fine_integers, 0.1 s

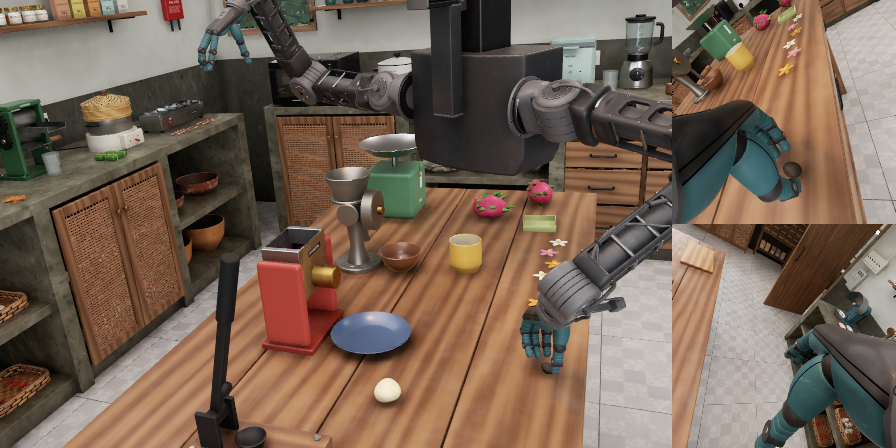R 355 -521 1381, 0 0 -100, 100 0 0, 96, tips 15 -12 123, 21 106 124, 4 106 125, -13 107 122. L 296 400 871, 0 0 -100, 58 81 0, 37, tips 15 -21 124, 21 -73 125, 4 -73 125, -12 -73 121. Base. Camera 1183 969 1548, -56 -75 -35, -77 63 -9
35530,-52150,138050,-22213,-22214,5,9600,1493,-1203,12306,2112,10565,12424,394,10633,12532,-1255,10669,12162,29594,40007,87066,9585,29913,-75,3664,1544,-2131,12441,2120,-7296,12517,364,-7294,12532,-1247,-7279,12137,0,0,0

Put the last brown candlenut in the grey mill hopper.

35539,-52153,138059,-22214,-22215,2,9600,1492,-1200,12307,2112,10562,12425,393,10631,12533,-1256,10666,12164,29584,40017,86166,9608,29987,-13,3108,1544,-2631,12341,2120,-6996,12517,363,-7151,12532,-1250,-7316,12138,3,-4,2
